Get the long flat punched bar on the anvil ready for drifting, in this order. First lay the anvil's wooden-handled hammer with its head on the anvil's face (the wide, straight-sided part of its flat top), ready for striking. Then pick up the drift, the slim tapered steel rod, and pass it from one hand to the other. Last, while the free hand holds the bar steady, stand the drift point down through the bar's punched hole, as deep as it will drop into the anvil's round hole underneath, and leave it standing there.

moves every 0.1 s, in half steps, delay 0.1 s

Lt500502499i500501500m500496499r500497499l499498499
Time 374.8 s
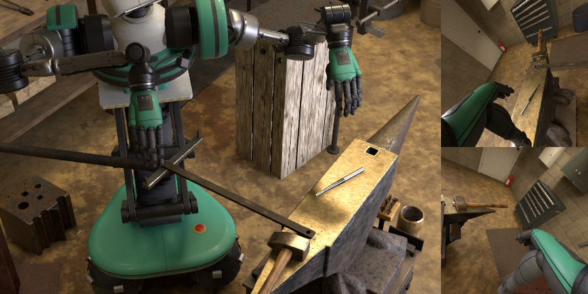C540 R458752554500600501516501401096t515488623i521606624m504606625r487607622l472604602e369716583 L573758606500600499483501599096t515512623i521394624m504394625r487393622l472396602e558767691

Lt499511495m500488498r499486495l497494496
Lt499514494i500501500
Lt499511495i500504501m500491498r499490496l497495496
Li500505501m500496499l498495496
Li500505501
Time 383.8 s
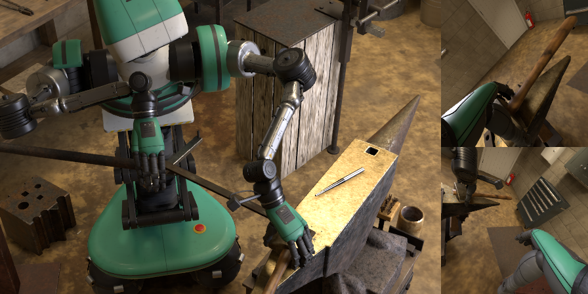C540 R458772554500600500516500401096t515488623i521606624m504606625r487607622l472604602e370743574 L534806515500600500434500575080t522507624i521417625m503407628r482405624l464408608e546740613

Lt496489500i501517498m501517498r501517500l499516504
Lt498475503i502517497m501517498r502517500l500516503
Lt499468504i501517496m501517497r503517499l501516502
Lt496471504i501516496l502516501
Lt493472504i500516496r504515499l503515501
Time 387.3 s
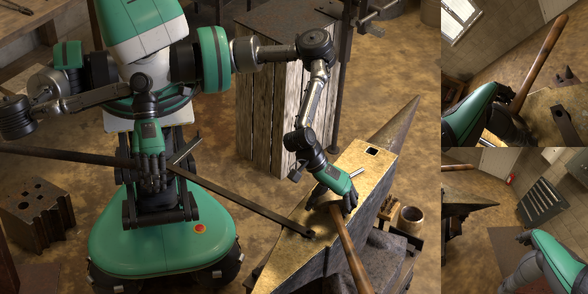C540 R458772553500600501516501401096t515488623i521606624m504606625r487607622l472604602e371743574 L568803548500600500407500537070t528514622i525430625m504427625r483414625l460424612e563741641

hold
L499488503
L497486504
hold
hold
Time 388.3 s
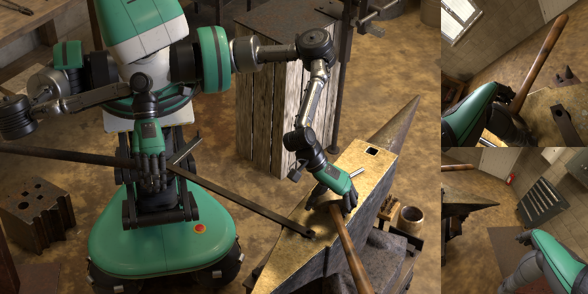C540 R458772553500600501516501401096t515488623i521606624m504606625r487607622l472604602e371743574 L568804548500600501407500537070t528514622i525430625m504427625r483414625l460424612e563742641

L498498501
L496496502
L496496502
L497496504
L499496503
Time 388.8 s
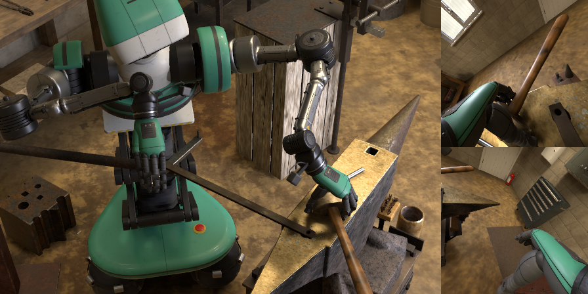C540 R458772553500600501516501401096t515488623i521606624m504606625r487607622l472604602e371743574 L568806548500600500407500537070t528514622i525430625m504427625r483414625l460424612e563742641

L498496501
L498498501
L497500504
L497502504
L498490501
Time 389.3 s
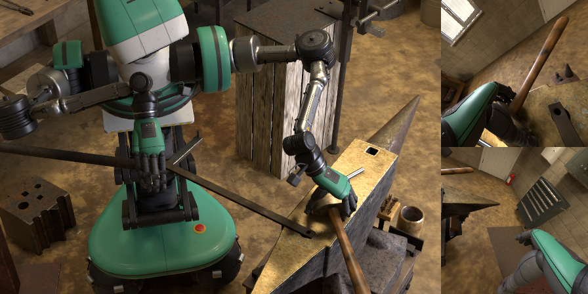C540 R458772554500600501516501401096t515488623i521606624m504606625r487607622l472604602e371743574 L568806548500600501407500537070t528514622i525430625m504427625r483414625l460424612e563742640

hold
hold
hold
hold
L499492503
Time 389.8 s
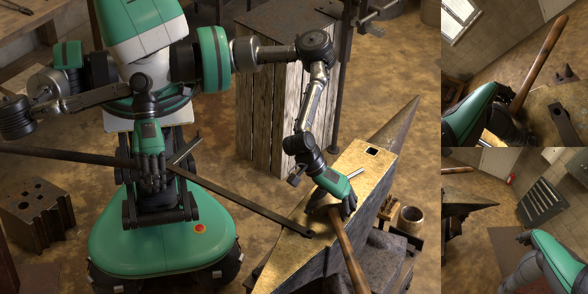C540 R458772553500600501516501401096t515488623i521606624m504606625r487607622l472604602e371743574 L568806548500600501407500537070t528514622i525430625m504427625r483414625l460424612e563742640

Lt486508497i501488500m500488500r499489500l503499500
Lt486514494i501483501m500484502r498483498l499487497
Lt486516492i500483501m501483502r498483498l498488497
Lt491511492i498483499m500483500r500483496l503487497
L499508503i498490499m500483499r502483494l504487496
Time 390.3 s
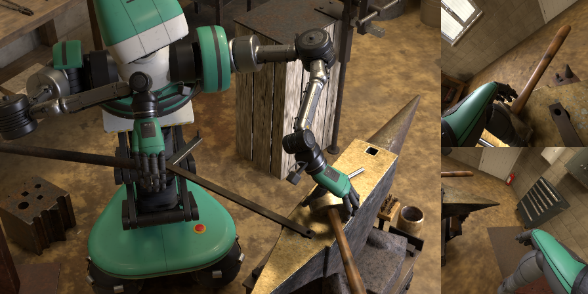C540 R458772554500600500517500401096t515488623i521606624m504606625r487607622l472604602e371743574 L567805548500600500407500537096t513529615i525412626m504408627r481396623l460414610e563742640

Lt497500500i497496500m500483498r503483494l504488496
Lt498496503i498501500m500483497r503489495l505490496
Lt499495503i498503500m500485496l505491495
Lt499498501m500488497l504491495
Lt498497502m500493499
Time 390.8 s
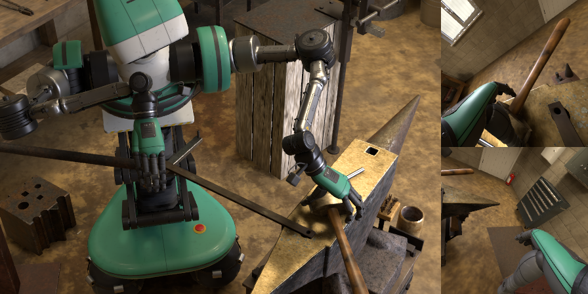C540 R458772554500600500516501401096t515488623i521606624m504606625r487607622l472604602e371743574 L567806548500600501407500537096t510528615i522409625m504383623r485380617l469398604e563742640

Lt500495503l499494496
Lt502493503r501500500l498494496
Lt502499501l498494496
Lt502503499
L500498500t501506498l499494495
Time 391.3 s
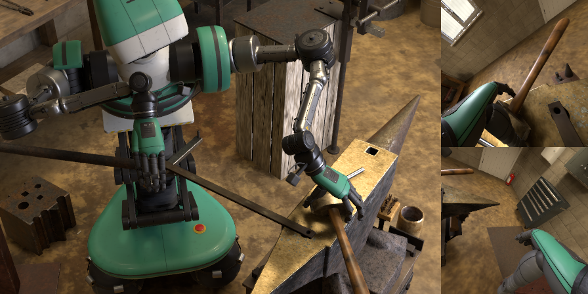C540 R458772554500600500516501401096t515488623i521606624m504606625r487607622l472604602e371743574 L567806548500600501407500537096t512521619i522409625m504380623r486379616l467389598e563742640

L495494503t500510494
L493482504t500514491
L493462504t498512493
L497446504t497501499
L505442509t497495503
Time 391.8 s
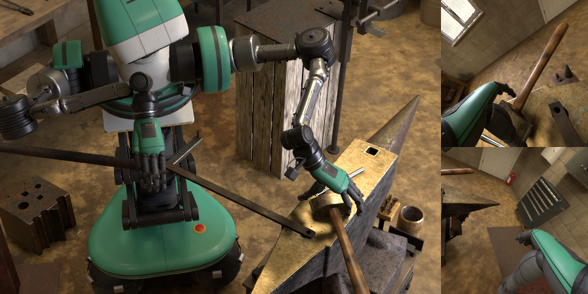C540 R458772554500600500516501401096t515488623i521606624m504606625r487607622l472604602e371743574 L566799549500600500407500537096t512530614i522409625m504380623r486379616l467387596e563740642

L512448514t498496502
L522460520
L522476520
L511490512
hold
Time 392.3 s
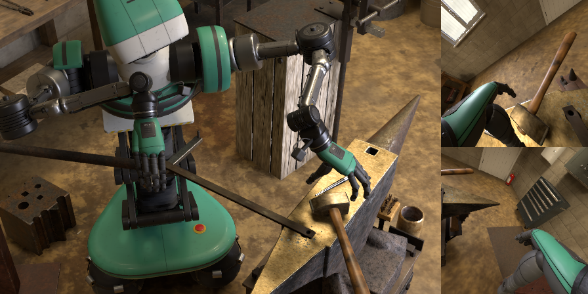C540 R458772554500600500516500401096t515488623i521606624m504606625r487607622l472604602e371743574 L570790553500600500407500537096t510526616i522409625m504380623r486379616l467387596e564740647

hold
hold
hold
L502500499l500499499
hold
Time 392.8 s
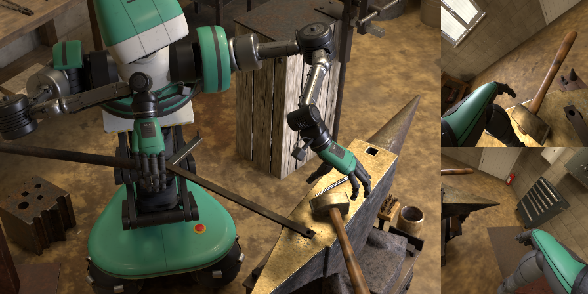C540 R458772554500600500516500401096t515488623i521606624m504606625r487607622l472604602e371743574 L570790553500600501407500537096t510526616i522409625m504380623r486379616l467386596e564740647

hold
L500500500
hold
hold
Li499499501m500501500l500497498
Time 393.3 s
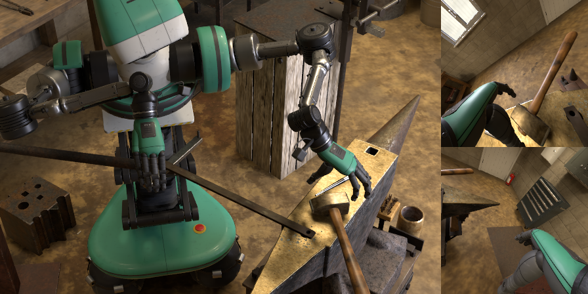C540 R458772554500600500516500401096t515488623i521606624m504606625r487607622l472604602e371743574 L570790553500600501407500537096t510526616i522409625m504380623r486379616l467387596e564740647

Lt501497502i498496501m500518503r500507503
Lt503492504i496491500m500549495r501538505l502517509
Lt505488506i495490499m501571467r503574480l508553508
Lt505489505i496490498m502557454r504571452l511573482
Lm502528461r503540449l508556457
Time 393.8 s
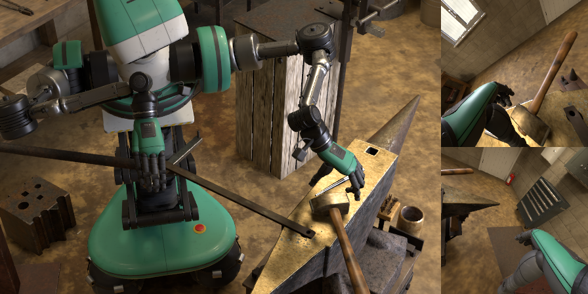C540 R458772554500600500516500401096t515488623i521606624m504606625r487607622l472604602e371743574 L570790553500600501407500537077t514516622i517398625m505450597r488451601l475436603e564740647

Li499497499m501506482r502509467l503524459
Lm501502493l501504480
Lm500500495r500500495l501499493
Ll501500496
Ll501500498
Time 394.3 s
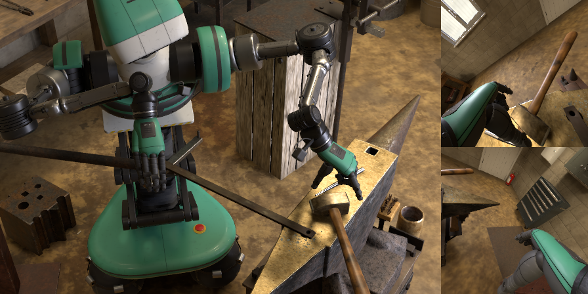C540 R458772554500600500516500401096t515488623i521606624m504606625r487607622l472604602e371743574 L570790553500600501407500537072t516512623i516395624m506456575r490459566l478461561e564740647

Lm500500499l500500499
hold
hold
hold
hold
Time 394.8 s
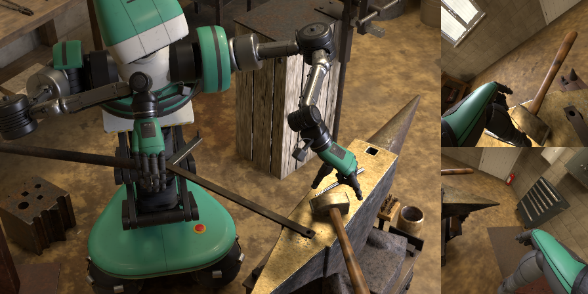C540 R458772554500600500516500401096t515488623i521606624m504606625r487607622l472604602e371743574 L570790553500600501407500537072t516512623i516395624m506456574r490459566l478461560e564740647

hold
L510502519500506500500t499490502i499510502
L524504540498516501500t499485502i499516501
L534506559498524501500t500485499i500516497
L543508572500530500500t500489495i500511492
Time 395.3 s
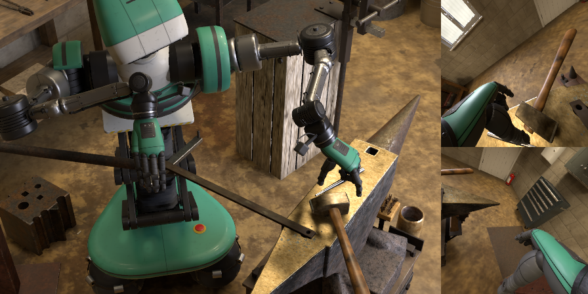C540 R458772554500600501517501401096t515488623i521606624m504606625r487607622l472604602e371743574 L575791560500600500412500547051t515499625i515410625m506456574r490459566l478461560e568748657

L547516579500534500500t500491490i500510485
L548522581500536500500t501489484i501511486
L544530578501534502500t501490486i502510490e479612579
L541534573501530502500t501488491i502510496e471590568
L537534564502526499500t501489497i501506499
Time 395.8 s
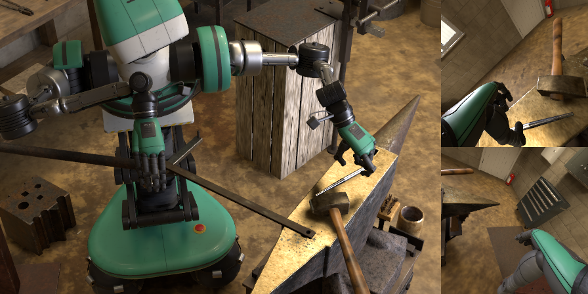C540 R458772554500600501516501401096t515488623i521606624m504606625r487607622l472604602e371743574 L587798581499600499430500572027t516483607i517426608m506456574r490459566l478461560e565777680

L530528552502522499500t500495499i500505500
L524522540500516500500i500504500
L519518531500512500500
L509510518t500499500
L503502505500502500500t501496500
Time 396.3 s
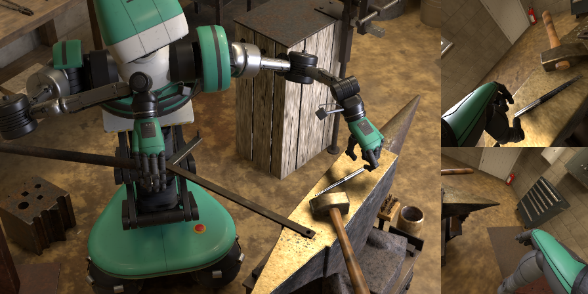C540 R458772554500600500517501401096t515488623i521606624m504606625r487607622l472604602e371743574 L593803591500600499441500581018t516477606i517433608m506456574r490459566l478461560e559787688

hold
Lt500499499i500502499
Lt500496499i501506498m500500498r500500498l501500498
Ri499500500m500493500r500499500 Lt500493498i501509497m500500497r500500497l501500497
Ri497500500m500467494r500480501l501492504 Lt501492498i502508497m500500497r500500497
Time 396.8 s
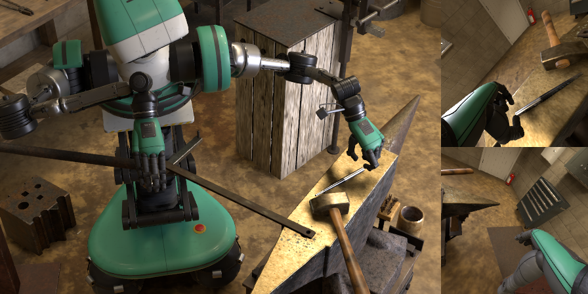C540 R458772554500600500516500401096t515488623i521606624m504605625r487607622l472604602e371743574 L593803591500600499441500581010t517472605i518438606m506456573r490460564l479461558e559787688

Ri495500500m501444473r501448487l503463506 Lt501493498i501505498m500500497r500500497l501500497
Ri495500500m502448456r502436457l507439486 Lt501495498m500500497r500500497
Rm501470459r502456447l507444457 Lt501496499m500500497l501500498
Rm501491477r502484459l505471452 Lm500500497r500500497l500500498
Rm501497493r501498485l501495470 Lm500500497l500500498
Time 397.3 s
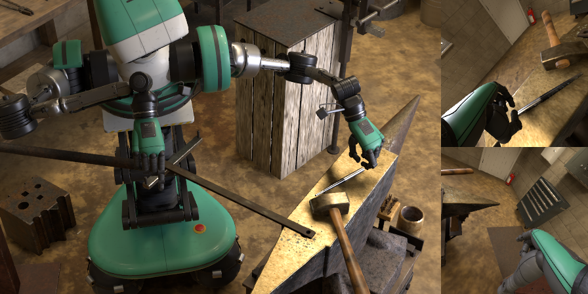C540 R458772554500600500516500401072t515488623i515605624m506544580r490540572l480537570e371743574 L593803591500600499441500581000t518463603i519443604m506456568r490460560l479460555e559787688

Rm501499495r500500498l500501492 Lm500500497r500499497l500500498
Rr500500498l500500498 Lm500500497l500499498
Rr500500498 Lt499510503i498491503m500501507r500498505l500501506
Rr500500498 L500506500i498491504r500501508l500501507
Rr500500498l500501499 L502524499502502499500t499509503
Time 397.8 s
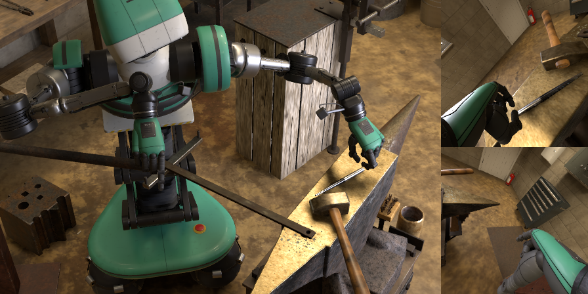C540 R458772554500600500516500401072t515488623i515605624m507543575r490540568l479538560e371743574 L593804590500600499441500581008t518469605i518436607m506458571r490459563l479461557e559787688

L502536499m500499504l500500502
L500536500m500499502
L500526500
L500512500
hold
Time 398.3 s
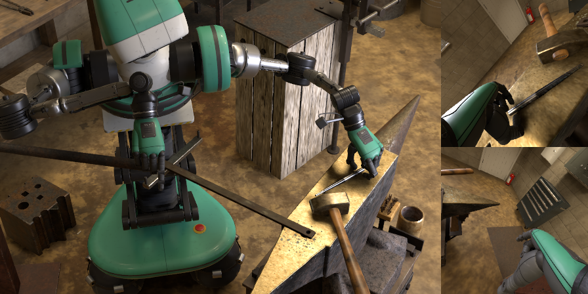C540 R458772554500600500516500401072t515488623i515605624m507543575r490540566l478539560e371743574 L593811590500600500442500581013t518473606i517434608m506457574r490460566l478461559e558789689

hold
hold
hold
hold
hold
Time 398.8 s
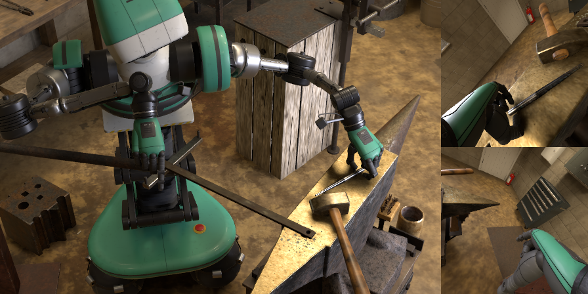C540 R458772554500600500516500401072t515488623i515605624m507543575r490540566l478539560e371743574 L593811590500600500442500581013t518473606i517434608m506457574r490460566l478461559e558789689

L500502500
hold
hold
Li500499500
L499502503
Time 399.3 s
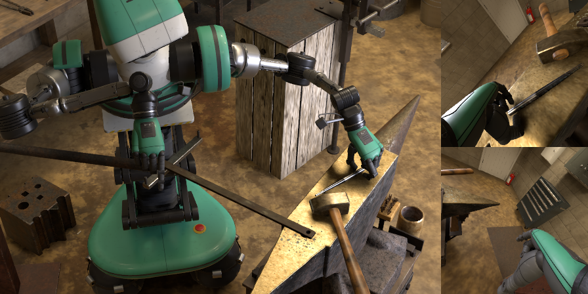C540 R458772554500600500516500401072t515488623i515605624m507543575r490540566l478539560e371743574 L593811590500600500442500581013t518473606i517434607m506457574r490460566l478461559e558789689

hold
L500502500
Li500500501
hold
hold
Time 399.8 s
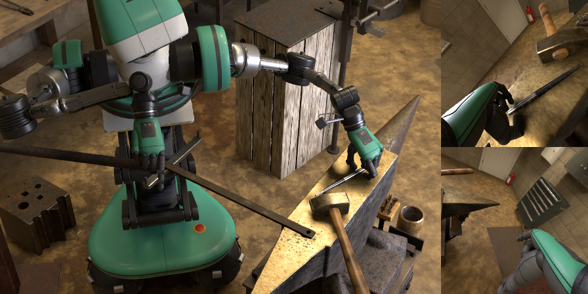C540 R458772554500600500516500401072t515488623i515605624m507543575r490540566l478539560e371743574 L593811590500600500442500581013t518473606i518433607m506457574r490460566l478461559e558789689

Lt500498500i500501501
Lt500495500i500504501
hold
Li500504501
Lt500498500i501505501
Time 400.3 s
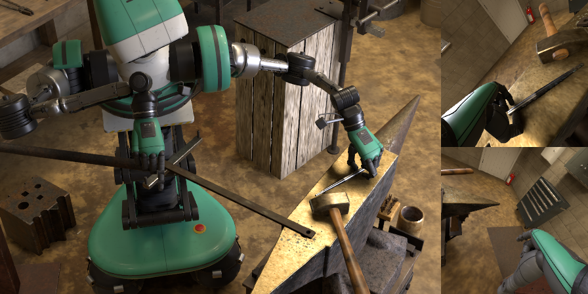C540 R458772554500600500516500401072t515488623i515605624m507543575r490540566l478539560e371743574 L593811590500600500442500581007t518469607i518437607m506457574r490460566l478461559e558789689

hold
L498500501t500498500i501505500
Lt500497500i500505500
Li500505500
L501502502t500500499i500501499
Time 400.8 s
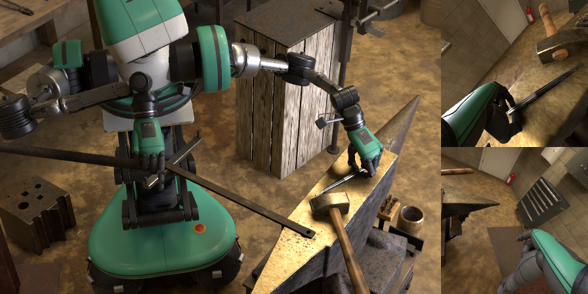C540 R458772554500600500516500401072t515488623i515605624m507543575r490540566l478539560e371743574 L593811590500600500442500581002t517466607i518442608m506457574r490460566l478461559e558789689

L501502502t501497497i501504497m500500497r500499498l501499498
Lt501493495i502507495r500500497
Lt501492495m500500497l501499497
Lt500491496i501508496m500500497r500500497
Li501508497m500500497r500500497l500500498
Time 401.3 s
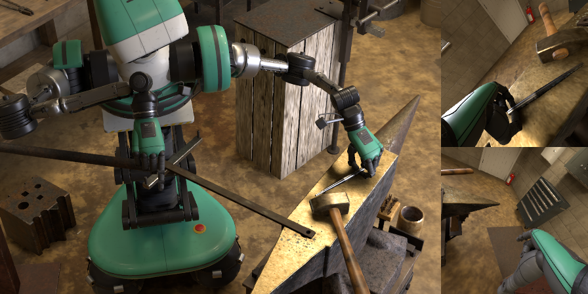C540 R458772554500600500516500401072t515488623i515605624m507543575r490540566l478539560e371743574 L593811590500600500442500581000t518465605i519443607m506456571r490460563l479460557e558789689

Lm500500497r500500497l500500498
Lt501492497m500500497r500500497l500500498
hold
Lt501492496i501508496m500500497r500499497l500499498
hold
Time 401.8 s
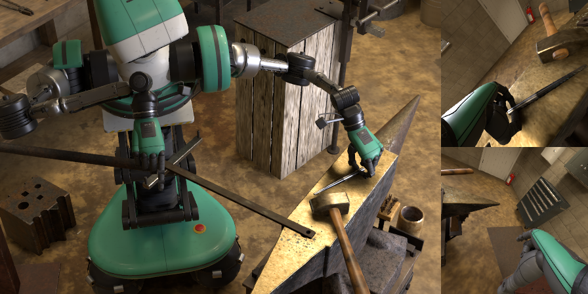C540 R458772554500600500516500401072t515488623i515605624m507543575r490540566l478539560e371743574 L593811590500600500442500581000t517465606i519444607m506456567r491460559l479460554e558789689

Lm500500497l500499498
Lm500499498r499499498l500499498
hold
hold
Lm500499499r500498499
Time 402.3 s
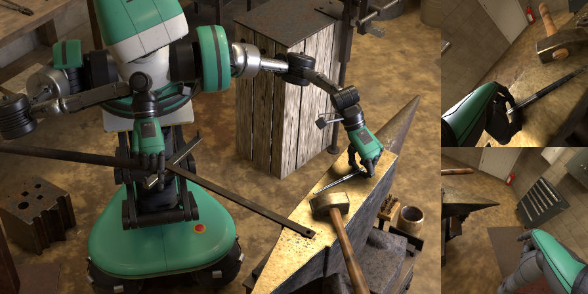C540 R458772554500600500516500401072t515488623i515605624m507543575r490540566l478539560e371743574 L593811590500600500442500581001t517465606i519444607m506455564r490459556l478458551e558789689

hold
hold
hold
hold
hold
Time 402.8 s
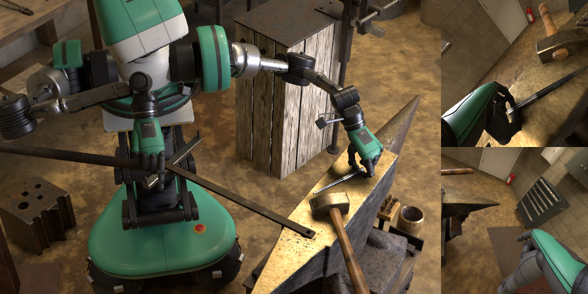C540 R458772554500600500516500401072t515488623i515605624m507543575r490540566l478539560e371743574 L593811590500600500442500581002t517465606i519444607m506455563r490457556l478458551e558789689

hold
hold
hold
hold
hold
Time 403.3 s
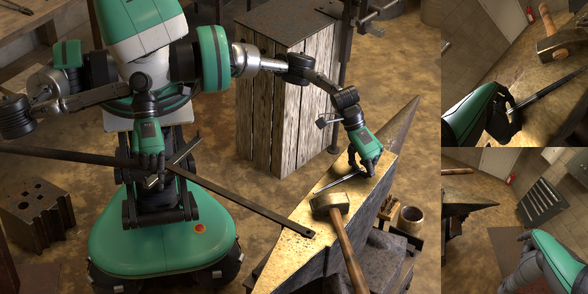C540 R458772554500600500516500401072t515488623i515605624m507543575r490540566l478539560e371743574 L593811590500600500442500581002t517465606i519444607m506455563r490457556l478458551e558789689

hold
hold
hold
hold
hold
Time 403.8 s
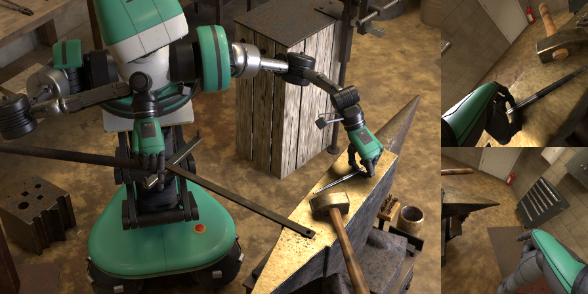C540 R458772554500600500516500401072t515488623i515605624m507543575r490540566l478539560e371743574 L593811590500600500442500581002t517465606i519444607m506455563r490457556l478458551e558789689

hold
hold
hold
hold
hold
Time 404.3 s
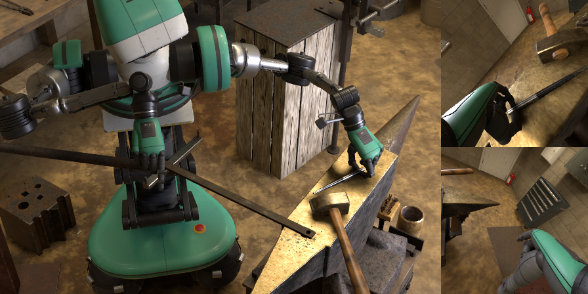C540 R458772554500600500516500401072t515488623i515605624m507543575r490540566l478539560e371743574 L593811590500600500442500581002t517465606i519444607m506455563r490457556l478458551e558789689

hold
hold
hold
hold
hold
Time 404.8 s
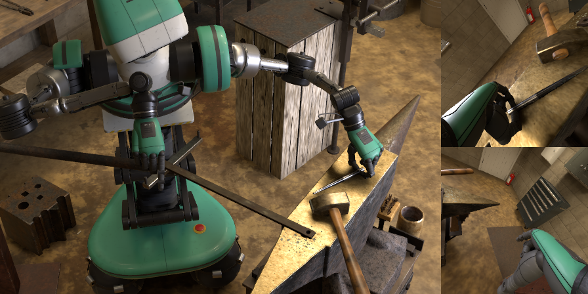C540 R458772554500600500516500401072t515488623i515605624m507543575r490540566l478539560e371743574 L593811590500600500442500581002t517465606i519444607m506455563r490457556l478458551e558789689

hold
hold
hold
hold
hold
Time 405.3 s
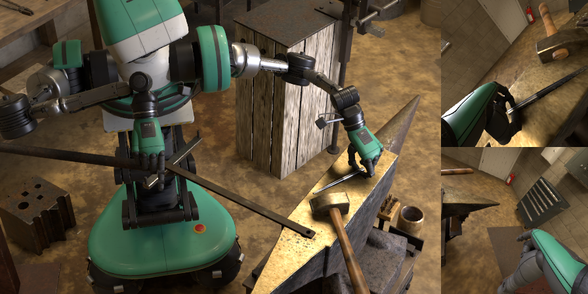C540 R458772554500600500516500401072t515488623i515605624m507543575r490540566l478539560e371743574 L593811590500600500442500581002t517465606i519444607m506455563r490457556l478458551e558789689

Lt502492497
hold
hold
hold
hold
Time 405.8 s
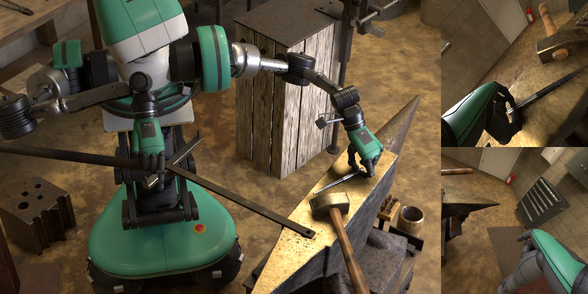C540 R458772554500600500516500401072t515488623i515605624m507543575r490540566l478539560e371743574 L593811590500600500442500581002t518466606i519444607m506455563r490457556l478458551e558789689

hold
hold
hold
Rt500505502i500489502 L499486498
R502498499t500511502i500483500 L499468498
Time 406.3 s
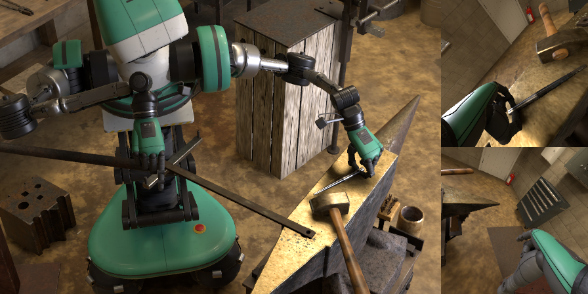C540 R458772554500600500516500401070t515488623i515603624m507543575r490540566l478539560e371743574 L593810590500600500442500581002t518466606i519444607m506455563r490457556l478458551e558789689

R514496497501500493500t500511501i500484497 L497444499
R529496496503500485500t500511500i500488490 L496426497
R545494492504500478500t500509496i501489483 L494412492
R560492488505500472500t500510490i501489486 L489408488
R570492487505500468500t500513483i501490492 L484408483
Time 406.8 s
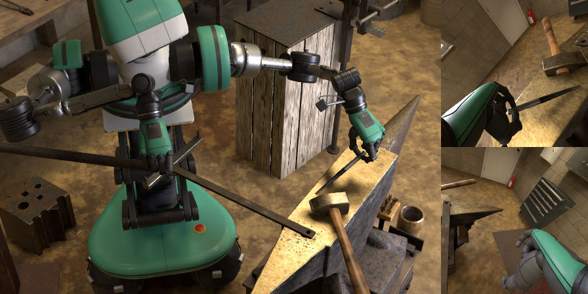C540 R468771552515599503516501401039t516507621i516578609m507543575r490540566l478539560e374745573 L592791589500600500442500581002t518465606i519444608m506455563r490457556l478458551e563782683

R577490486505500463500i501492498 L482410480
R576490484505500463500t501511491 L478412476502498499500
R576490484505500463500t500505499i500498500m500500499 L472416469502496499500
R577492486507500462500t500508498i501492497m500500497r500501498l500500498 L462424459503490496500
R578492485506500460500t500501499i500499500m499500500r500501500l501500500 L454432452505486493500
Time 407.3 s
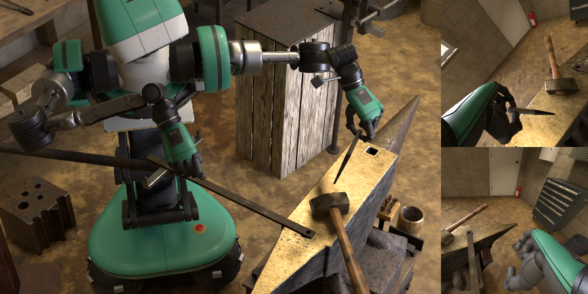C540 R490768548546588509517501401021t516520608i517569607m507543574r490540566l478539559e382752570 L585768581502600502438500579002t518466607i519443608m506455563r490457556l478458551e568765673

R578492485504500461500t501503499 L448440446507484492500
R578492485505500463500t501501500m500500501r500500501 L444448442507482492500e494404438
R578492485505500463500t500503499i500497499r500500499 L441464436509478491500
R578492485506500460500t501509496i502490496m500500497r500500497l500500498 L436478432508478494500
R578492485506500460500t500501500i500501501m500501500r500499500l499500500 L436486432508478494500
